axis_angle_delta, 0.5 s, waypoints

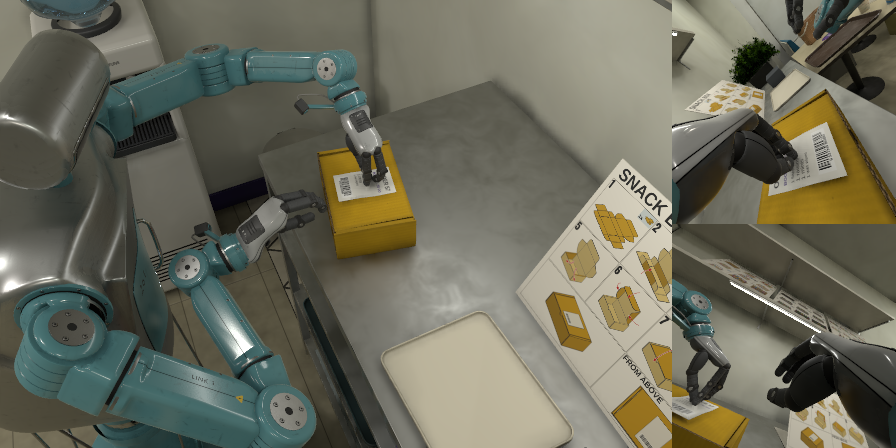R 456 0 1028, 84 34 -43, 48 -10 87, 20, tips 16 30 124, 21 64 125, 4 64 126. L 590 142 938, 5 -14 -99, -27 95 -15, 0, tips 13 -43 121, 23 -49 125, 3 -51 125. Base. Camera 392 -746 1788, 9 68 -73, 97 -22 -8

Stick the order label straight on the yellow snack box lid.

right position: 0.0 0.0 0.0; gripper: 1.9; thumb: 0.0 0.0 0.0; index: 0.0 0.0 0.0; middle: 0.0 0.0 0.0
left position: -3.0 0.4 -0.6; rotation: 0.16 0.99 -0.02 0.6; thumb: 0.4 -2.4 -1.1; index: -0.3 1.7 -0.9; middle: 0.1 0.8 -0.4
base: 0.0 0.0 0.0
